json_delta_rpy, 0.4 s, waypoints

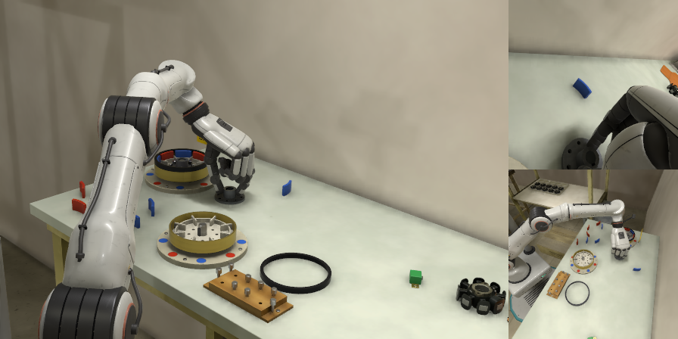R 527 550 878, 0 0 -100, 82 -58 0, 12, tips 21 42 176, 22 89 178, 9 62 100, -14 57 89, -30 57 81. Base. Camera -106 -846 1544, 41 83 -37, 90 -43 4

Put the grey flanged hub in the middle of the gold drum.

{"arm": {"position": {"x": -13.8, "y": -19.1, "z": 40.8}, "rotation": {"roll": 0.5, "pitch": 0.2, "yaw": 1.0}, "grip": 0.00, "thumb": {"thumb_x": 1.1, "thumb_y": 15.0, "thumb_z": -3.9}, "index": {"index_x": 1.9, "index_y": -14.0, "index_z": -3.9}, "middle": {"middle_x": 0.1, "middle_y": 0.1, "middle_z": -6.8}, "ring": {"ring_x": 0.2, "ring_y": 1.4, "ring_z": -6.7}, "little": {"little_x": 0.2, "little_y": 1.5, "little_z": -5.4}}}
